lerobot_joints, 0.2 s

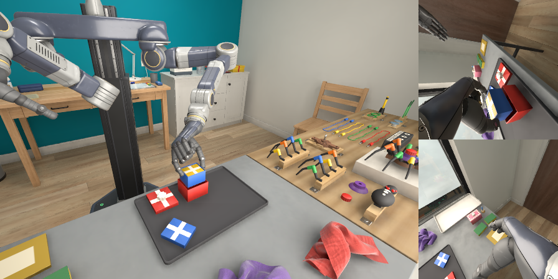R joints -46 73 52 96 -44 -98 33, 582 -88 272, 24 62 -75, 72 -63 -29, 96, tips 15 -12 123, 21 106 124, 4 106 125, -13 107 122, -28 104 102. L joints 70 92 -113 103 83 -14 -50, 540 258 96, 62 19 -76, -30 95 -1, 38, tips 15 -11 124, 15 -84 126, 6 -44 66, -10 -41 59, -22 -41 54. Torso joints 523. Base. Camera 1029 140 451, -84 29 -45, 31 95 4
{"right_j1.pos": -46.1, "right_j2.pos": 73.0, "right_j3.pos": 52.3, "right_j4.pos": 95.7, "right_j5.pos": -43.9, "right_j6.pos": -98.0, "right_j7.pos": 33.2, "right_grip.pos": 100, "right_thumb_x.pos": 14.9, "right_thumb_y.pos": -12.0, "right_thumb_z.pos": 123.1, "right_index_x.pos": 21.1, "right_index_y.pos": 105.6, "right_index_z.pos": 124.2, "right_middle_x.pos": 3.9, "right_middle_y.pos": 106.3, "right_middle_z.pos": 125.3, "right_ring_x.pos": -12.5, "right_ring_y.pos": 106.7, "right_ring_z.pos": 121.6, "right_little_x.pos": -28.1, "right_little_y.pos": 104.3, "right_little_z.pos": 102.2, "left_j1.pos": 70.0, "left_j2.pos": 91.5, "left_j3.pos": -113.0, "left_j4.pos": 102.7, "left_j5.pos": 82.6, "left_j6.pos": -14.4, "left_j7.pos": -50.3, "left_grip.pos": 40, "left_thumb_x.pos": 15.0, "left_thumb_y.pos": -10.8, "left_thumb_z.pos": 124.5, "left_index_x.pos": 14.9, "left_index_y.pos": -84.0, "left_index_z.pos": 125.7, "left_middle_x.pos": 6.4, "left_middle_y.pos": -43.7, "left_middle_z.pos": 66.4, "left_ring_x.pos": -10.4, "left_ring_y.pos": -41.2, "left_ring_z.pos": 59.5, "left_little_x.pos": -21.7, "left_little_y.pos": -40.9, "left_little_z.pos": 53.7, "t1.pos": 523.4, "forward.pos": 0.0, "left.pos": 0.0, "turn_left.pos": 0.0}

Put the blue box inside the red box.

{"right_j1.pos": -46.1, "right_j2.pos": 73.0, "right_j3.pos": 52.3, "right_j4.pos": 95.7, "right_j5.pos": -43.9, "right_j6.pos": -98.0, "right_j7.pos": 33.2, "right_grip.pos": 100, "right_thumb_x.pos": 14.9, "right_thumb_y.pos": -12.0, "right_thumb_z.pos": 123.1, "right_index_x.pos": 21.1, "right_index_y.pos": 105.6, "right_index_z.pos": 124.3, "right_middle_x.pos": 3.9, "right_middle_y.pos": 106.3, "right_middle_z.pos": 125.3, "right_ring_x.pos": -12.6, "right_ring_y.pos": 106.7, "right_ring_z.pos": 121.6, "right_little_x.pos": -28.2, "right_little_y.pos": 104.3, "right_little_z.pos": 102.2, "left_j1.pos": 70.0, "left_j2.pos": 89.4, "left_j3.pos": -114.4, "left_j4.pos": 101.8, "left_j5.pos": 80.2, "left_j6.pos": -13.7, "left_j7.pos": -50.1, "left_grip.pos": 24, "left_thumb_x.pos": 15.3, "left_thumb_y.pos": -15.7, "left_thumb_z.pos": 124.3, "left_index_x.pos": 15.2, "left_index_y.pos": -79.5, "left_index_z.pos": 125.7, "left_middle_x.pos": 6.4, "left_middle_y.pos": -43.7, "left_middle_z.pos": 67.0, "left_ring_x.pos": -10.6, "left_ring_y.pos": -41.5, "left_ring_z.pos": 59.4, "left_little_x.pos": -20.9, "left_little_y.pos": -40.0, "left_little_z.pos": 54.3, "t1.pos": 523.4, "forward.pos": -0.2, "left.pos": 0.0, "turn_left.pos": 0.0}
